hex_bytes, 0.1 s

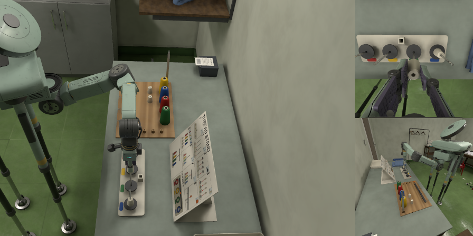R -100 1188 777, 0 100 0, 6 0 -100, 23. Base. Camera 2187, 6 74 66, 100 -8 0

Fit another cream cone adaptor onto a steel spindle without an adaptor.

8067FB819800800800DFE800800800
